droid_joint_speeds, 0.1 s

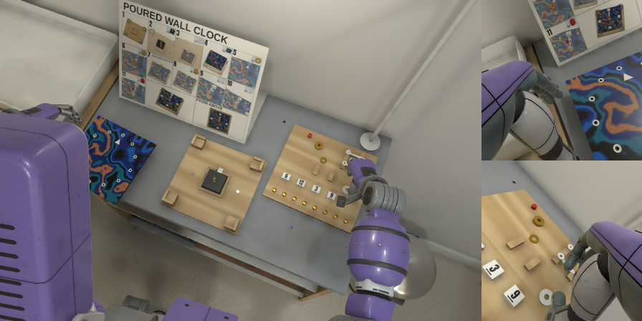R joints 56 58 -27 77 70 -55 -12, 561 -425 61, 0 0 -100, 98 22 0, 19, tips 17 23 106, 17 70 108, 6 44 74, -10 41 66. L joints 79 83 -76 101 91 -31 10, 473 356 75, -6 -25 -97, -99 15 2, 89, tips 15 5 125, 21 -99 125, 4 -99 125, -12 -100 122. Torso joints 439. Base. Camera 152 -238 1033, 37 11 -92, 28 -96 0

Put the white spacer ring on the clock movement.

[-0.04, -0.16, -0.01, -0.34, 0.12, 0.15, -0.37, 0.80, 0.000, 0.000, 0.000, 0.000, 0.000, 0.000, 0.000, 0.000, 0.000, 0.000, 0.000, 0.000, 0.00, 0.00, 0.00, 0.00, 0.00, 0.00, 0.00, 0.07, 0.000, 0.000, 0.000, 0.000, 0.000, 0.000, 0.000, 0.000, 0.000, 0.000, 0.000, 0.000, 0.000, 0.000, 0.000, 0.00]
